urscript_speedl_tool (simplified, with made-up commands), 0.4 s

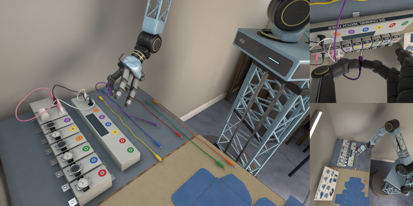R -139 442 626, -51 59 -63, 63 -24 -74, 4, tips 0 -16 158, 30 95 176, 0 11 161, -30 95 177. Base. Camera 612, 6 61 79, 100 -9 0

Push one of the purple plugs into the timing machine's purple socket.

speedl(in_tool([0.045, -0.058, 0.113, -0.34, -0.02, -0.90]), a=5)
rq_move(254)
set_thumb([0.000, 0.000, 0.000])
set_index([0.000, 0.000, 0.000])
set_middle([0.000, 0.000, 0.000])
set_ring([0.000, 0.000, 0.000])
set_base([0.000, 0.000, 0.000])
